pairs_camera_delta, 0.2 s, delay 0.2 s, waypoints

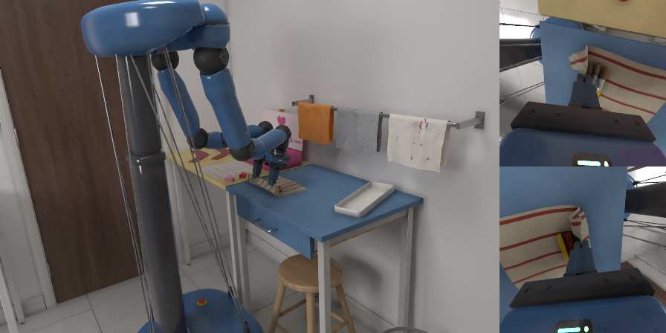R 99 72 1808, -19 97 13, -83 -9 -55, 2. L 29 43 1920, -19 97 12, 84 10 54, 2. Base. Camera 1431, -7 -96 -29

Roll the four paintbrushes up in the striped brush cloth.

R: position x=+2 y=+0 z=+1 rotation rx=-0.1 ry=+0.0 rz=-0.1 grip=+1 | L: position x=+2 y=+0 z=+1 rotation rx=+0.3 ry=+0.0 rz=-0.1 grip=+1 | base forward=+0 left=+0 turn_left=+0.0
